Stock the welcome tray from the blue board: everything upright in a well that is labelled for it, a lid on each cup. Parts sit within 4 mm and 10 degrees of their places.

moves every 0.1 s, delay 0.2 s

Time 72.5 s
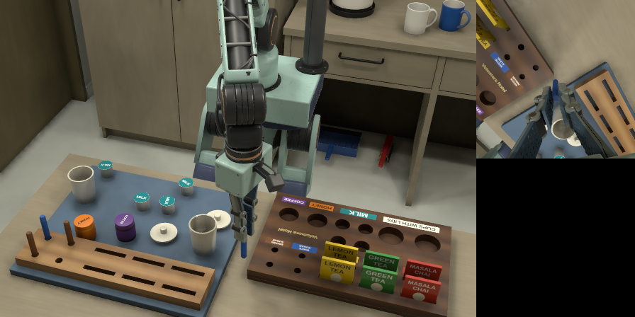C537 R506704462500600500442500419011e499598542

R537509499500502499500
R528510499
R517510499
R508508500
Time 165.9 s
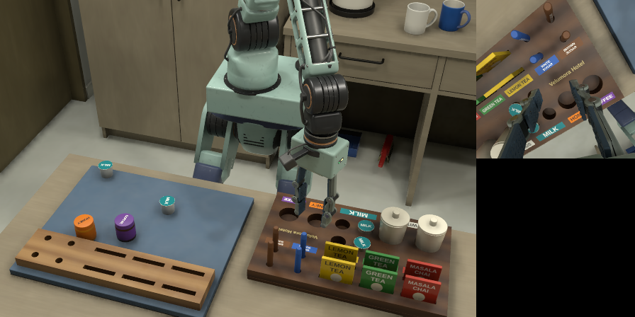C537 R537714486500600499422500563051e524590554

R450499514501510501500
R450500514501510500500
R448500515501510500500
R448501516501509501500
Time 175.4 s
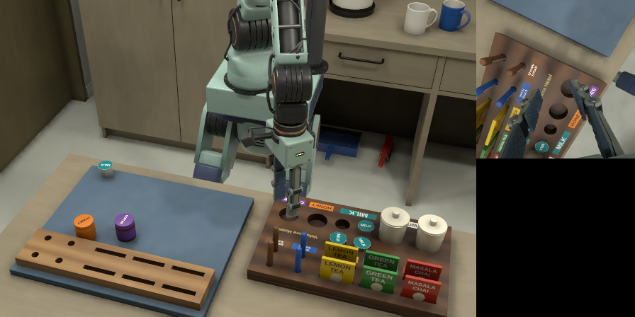C537 R520713496500600499462501592051e517584564

R451499521
R452499521
R451499522
R452500521
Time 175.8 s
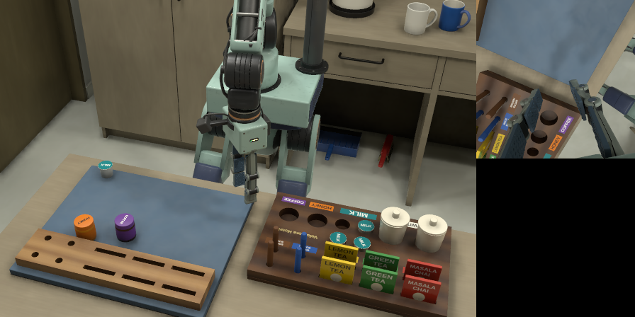C537 R499712506500600499462501592051e510581570

R451501521
R451500521
R451500522
R452501521
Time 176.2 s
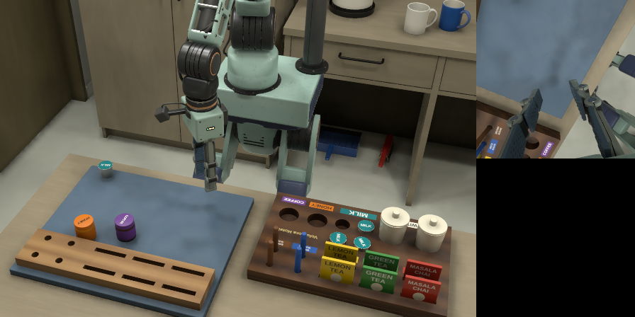C537 R477712516500600500462501592051e505580573

R451502521
R451502521
R451502522
R451503522
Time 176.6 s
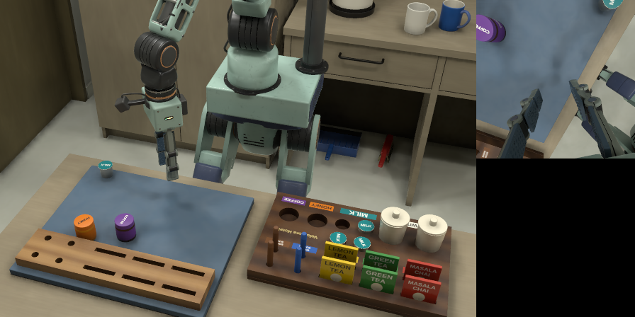C537 R456713526501600500462500592051e498582572

R452505521
R454506520
R460506518
R467508515
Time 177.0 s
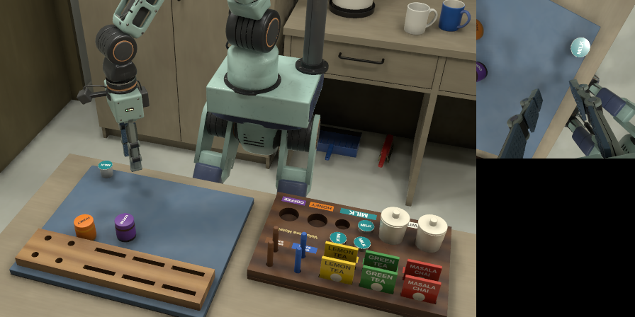C537 R437714534501600500462500592051e491584570

R476509511
R486509506
R493507503
hold
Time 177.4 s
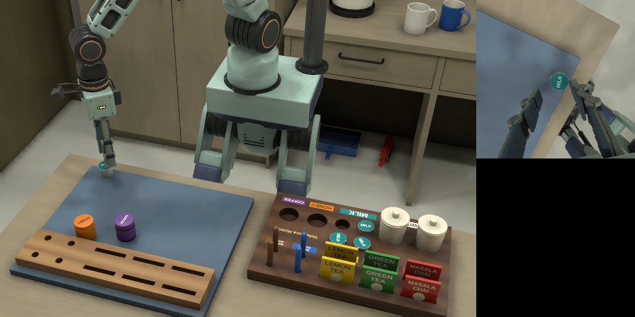C537 R422718542501600500462500592051e481588567

hold
hold
hold
R500506500
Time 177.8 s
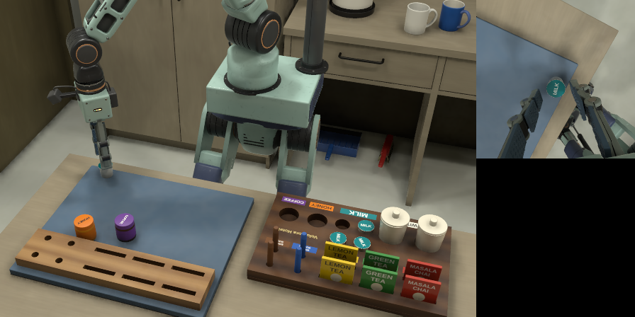C537 R421719542500600500462500592051e480589566

R500513501
R500514501
R500511500
R500506500
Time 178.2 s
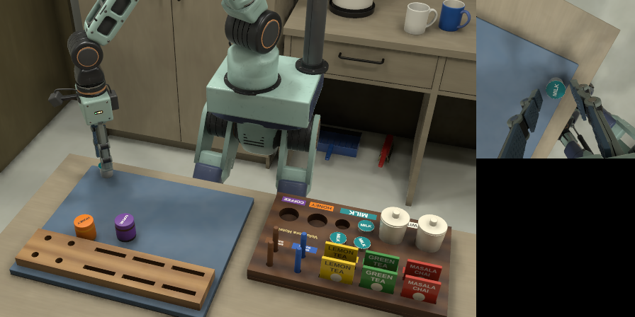C537 R421723542500600500462500592051e478590565

hold
hold
R501500500500500500479
hold
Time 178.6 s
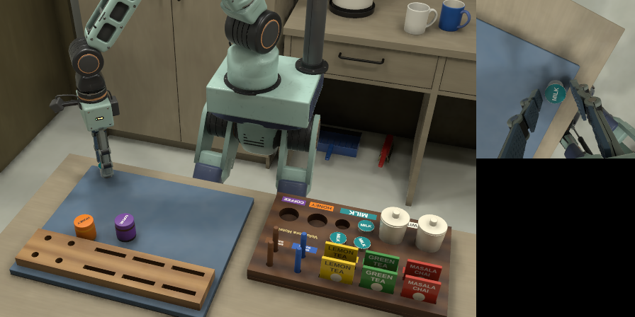C537 R421725542500600500462500592051e477591564

R500500500
hold
hold
hold
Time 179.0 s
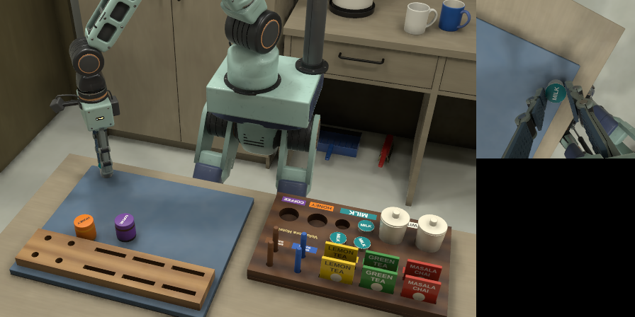C537 R421725542500600500462500592034e477591564

R500499500
R502492499
R507485498
R520482494
R534482489
R543485485
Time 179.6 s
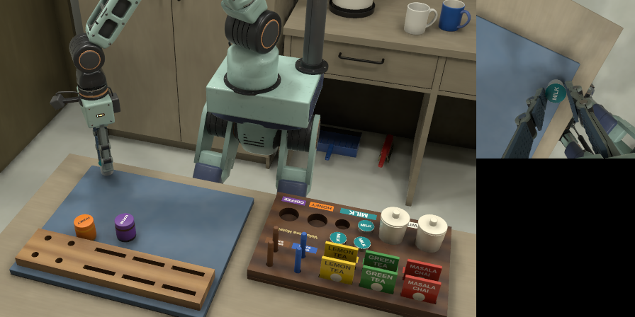C537 R422722542500600500462500592034e480589566

R548489483
R550493483
R550495483
R549496484
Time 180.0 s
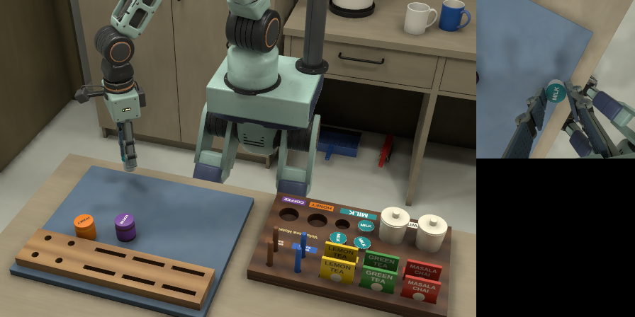C537 R440715536499600500462500593034e492583571

R550497483
R550498483
R550498483
R549498483
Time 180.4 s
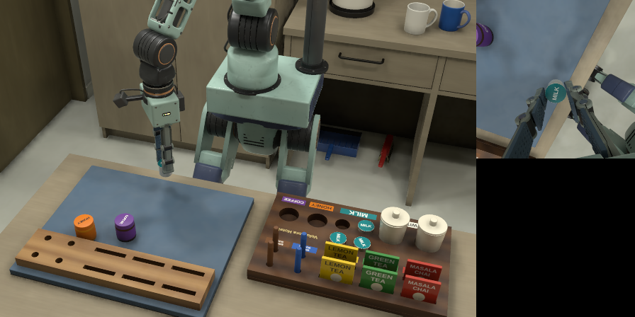C537 R462713528499600500462500593034e501580575

R550499483
R550500483
R550500483
R549500484
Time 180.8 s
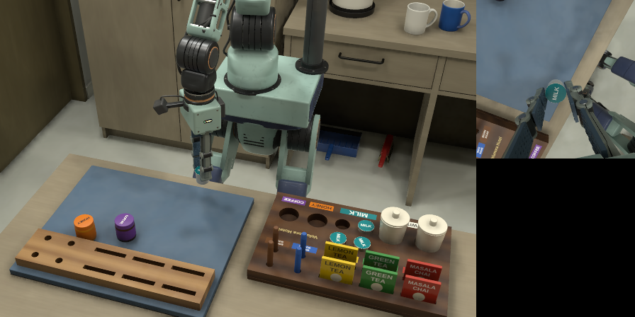C537 R484713520499600500462499593034e507579576

R550501483
R550501483
R550501483
R549501483
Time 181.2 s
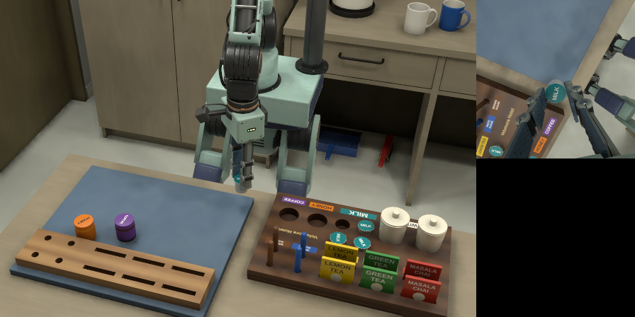C537 R506713512499600500462500593034e512580574

R550502483
R550503483
R549504483
R547505484500500499500
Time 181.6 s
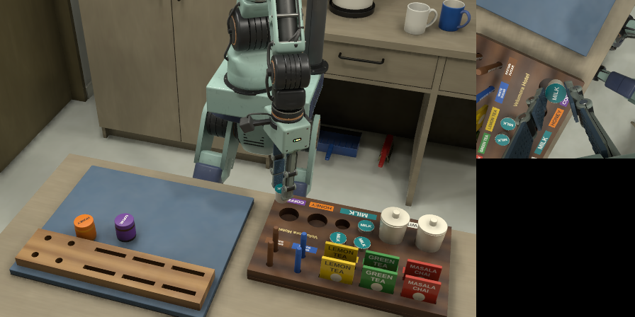C537 R528714504499600500462500593034e519582567

R544506485
R537507488
R528508491
R518509494
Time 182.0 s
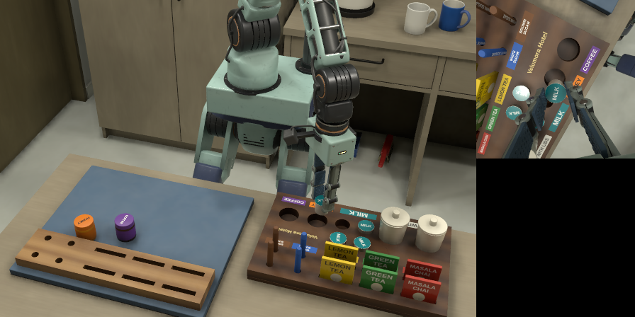C537 R548716497499600501462499593034e528587559

R509508497
R503505498
hold
R500500500
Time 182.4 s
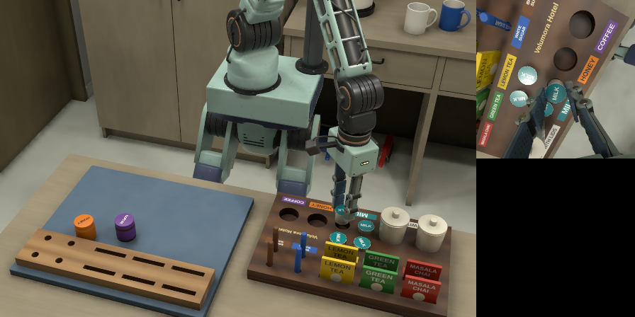C537 R557720494500600500462500593034e533591555

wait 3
R500501500
R501502500
R501503500
R500505500
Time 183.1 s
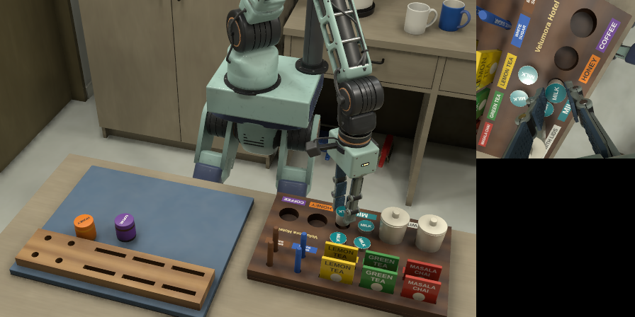C537 R557720494500600500462500593034e533591555

R500506500
R500506500
R500505500
R500505500
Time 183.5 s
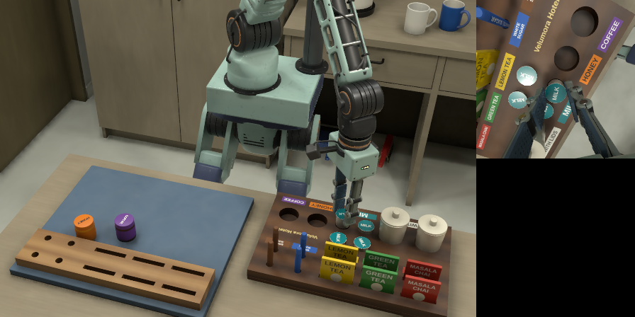C537 R558722494500600500462500593034e533592553

R500506500
R500506500
R500505500
R500505500
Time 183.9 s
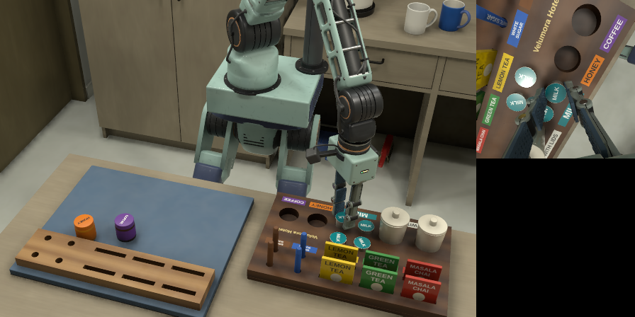C537 R558725494500600500462500593034e534593552

R500504501
hold
hold
R500501500
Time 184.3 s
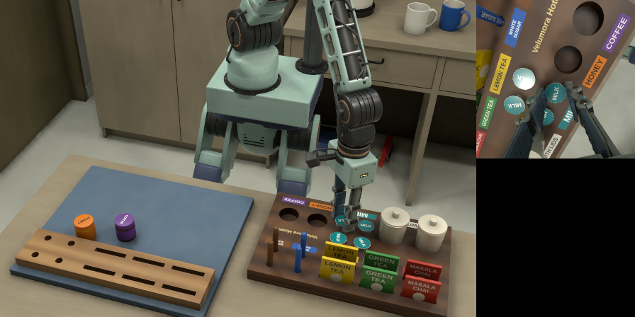C537 R558727494500600500462500593034e534594551

R500501500500500500510
R500501500500500500507
hold
hold
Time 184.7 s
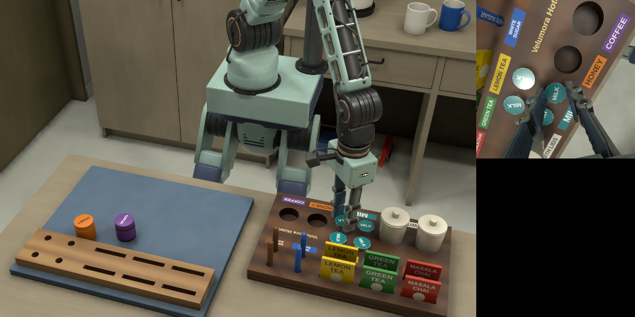C537 R558727494500600500462500593036e534594551

hold
R499494500
R497486500
R486481499
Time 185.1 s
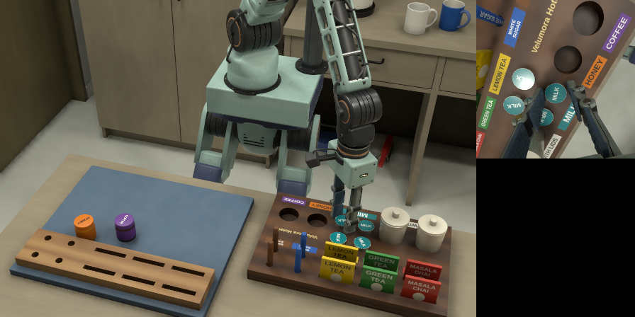C537 R558727494500600500462500592041e534593552

R470480498
R456482498
R450487498
R446491497
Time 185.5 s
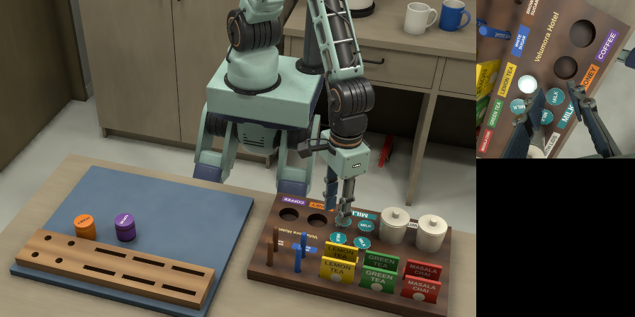C537 R551720494500600499462500593041e530590555

R445493497
R446493497
R447495497
R446496497
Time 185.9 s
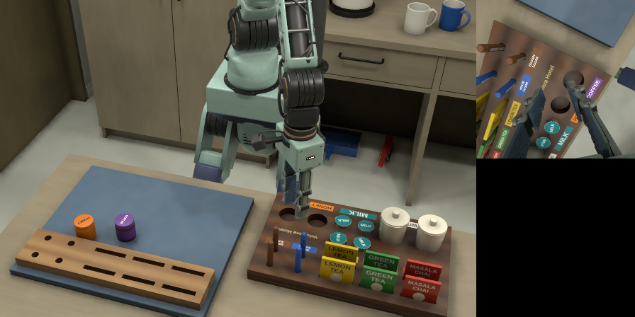C537 R528715493500600500462501593041e520586559

R445496497
R445496497
R446498497500499501500
R446498498
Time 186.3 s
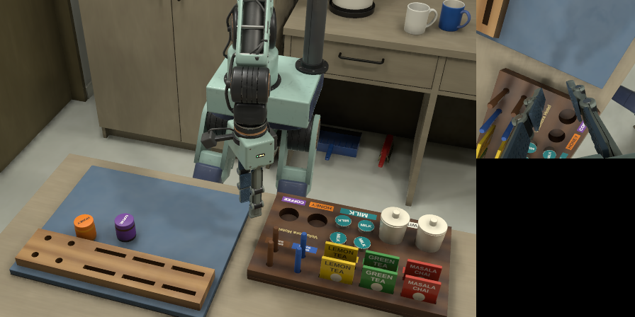C537 R504713492500600500462500593041e512586559

R445498497
R445499497
R446499497
R445499498
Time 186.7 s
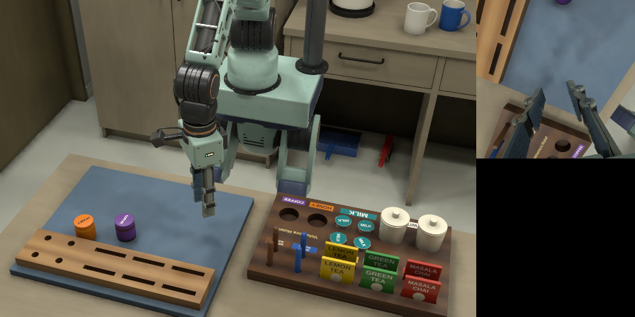C537 R477711491500600500461500592041e501588556

R446499498
R445499497
R445500497
R447502497
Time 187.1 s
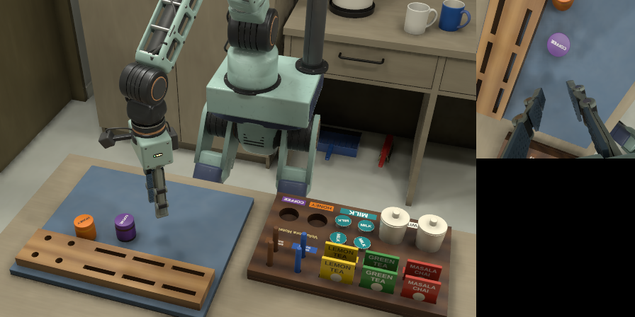C537 R456711491500600500461500592041e494591552

R449503497
R455504498
R463505499499500500500
R474506499
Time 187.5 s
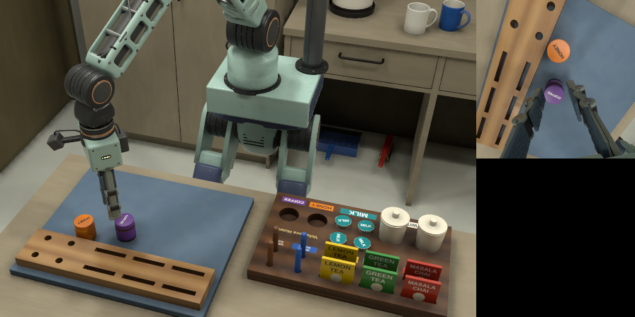C537 R432712490500600501461499592041e482599548

R484506499
R493505499
hold
R500500500
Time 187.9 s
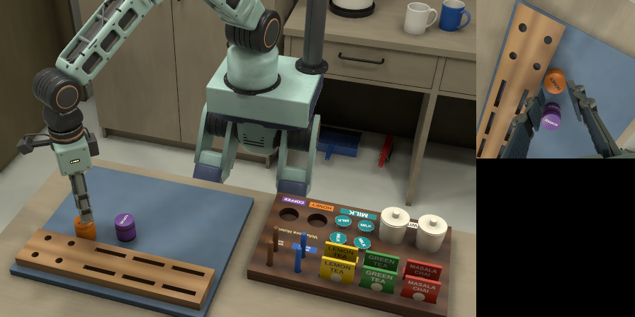C537 R420714489501600500461500592041e474605545

hold
R500500500
hold
R500500500500500500517
hold
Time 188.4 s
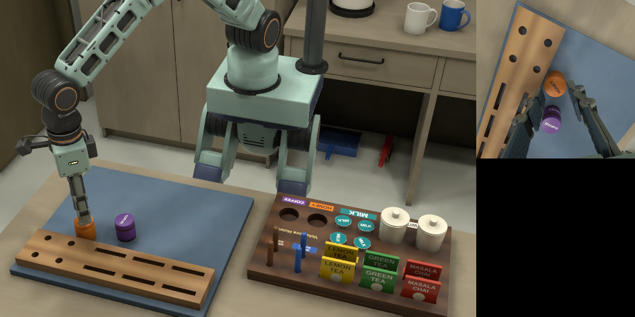C537 R419715489500600500461500592041e474605545

hold
hold
hold
R499503500
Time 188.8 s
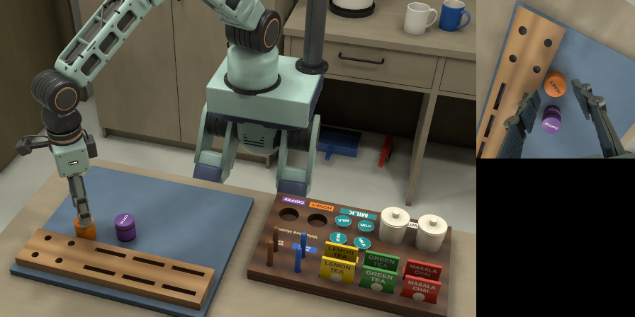C537 R419715489500600500461500592058e474605545

R499509500
R499514499
R500516500
R500515500
R500511500
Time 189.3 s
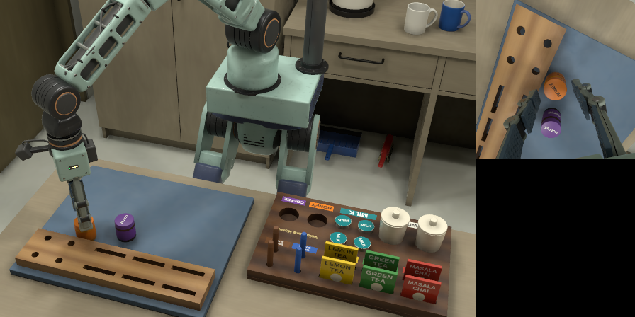C537 R419718489500600500461500592058e473606544

R500506500
R500502500
hold
hold
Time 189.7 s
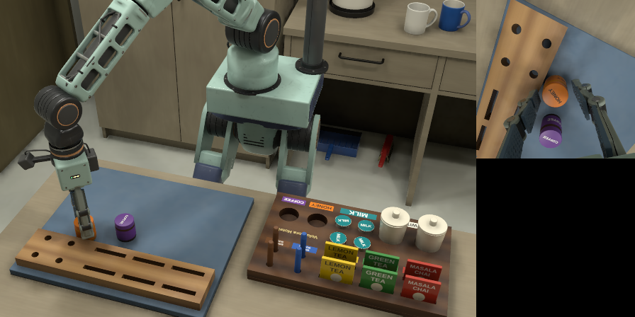C537 R419723489500600500461500592058e472608543

R500500500500500500478
hold
hold
hold
hold
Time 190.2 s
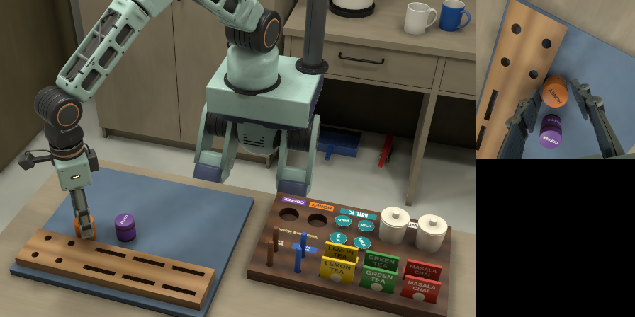C537 R419723489500600500461500592043e472608543

hold
R500498500
R500491500
R502481500
R510469501
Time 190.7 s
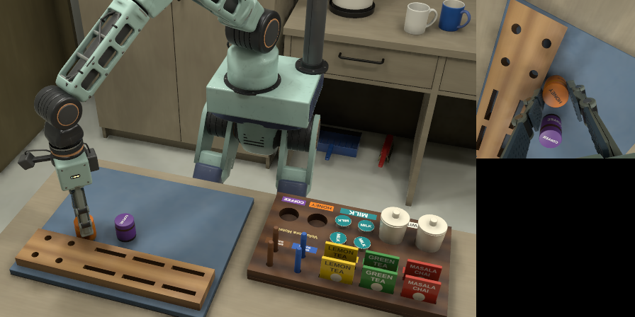C537 R419722489500600500461500592041e472608543

R520463501
R534468502
R545478503501500500500
R551489504
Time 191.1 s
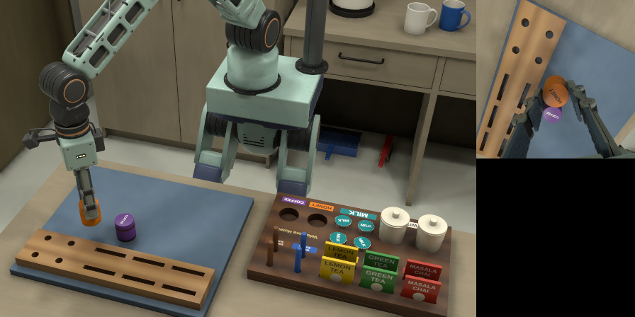C537 R425709489500600499461501592041e477601547

R552496505
R552500504
R553500504
R553500504
